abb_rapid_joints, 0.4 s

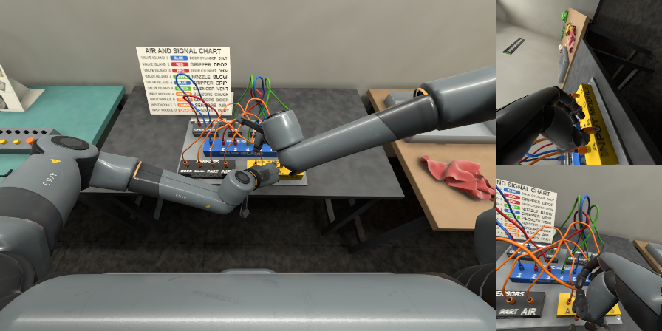R joints 90 56 -112 127 35 -59 144, 516 -28 217, 3 36 -93, 91 -39 -12, 0, tips 17 37 107, 24 51 109, 6 45 63, -14 42 56. L joints 59 40 -105 107 -15 -44 52, 472 -57 99, 59 9 -81, -23 97 -7, 24, tips 17 -27 124, 25 -67 125, 6 -67 124, -14 -67 121. Torso joints 772. Base. Head 0 57. Camera 120 0 713, 54 0 -84, 0 -100 0
T_ROB_R: MoveAbsJ [90.3,55.7,-112.2,126.7,34.7,-59.3,144.5], vmax, fine, tool0;
T_ROB_R: g_MoveTo 0.0;
T_ROB_R: Set_thumb [17.3,36.8,107.5];
T_ROB_R: Set_index [24.3,50.9,108.9];
T_ROB_R: Set_middle [5.6,45.1,63.5];
T_ROB_R: Set_ring [-13.5,42.4,56.2];
T_ROB_L: MoveAbsJ [58.8,39.6,-104.8,107.3,-15.3,-44.2,51.8], vmax, fine, tool0;
T_ROB_L: g_MoveTo 23.9;
T_ROB_L: Set_thumb [16.7,-26.7,123.7];
T_ROB_L: Set_index [25.3,-66.9,124.7];
T_ROB_L: Set_middle [5.6,-67.2,124.5];
T_ROB_L: Set_ring [-14.4,-67.0,121.4];
Set_torso [771.5];
Set_base [0.0,0.0,0.0];
Set_head [0.0,57.3];

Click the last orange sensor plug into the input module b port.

T_ROB_R: Set_thumb [17.8,43.3,104.5];
T_ROB_R: Set_index [23.3,45.0,105.1];
T_ROB_R: Set_middle [5.6,45.1,63.4];
T_ROB_R: Set_ring [-13.4,42.5,56.1];
T_ROB_L: g_MoveTo 23.6;
T_ROB_L: Set_thumb [17.1,-26.9,123.9];
T_ROB_L: Set_index [25.3,-66.8,124.5];
T_ROB_L: Set_middle [5.6,-67.1,124.6];
T_ROB_L: Set_ring [-14.6,-67.0,121.4];
Set_base [0.1,0.0,0.0];
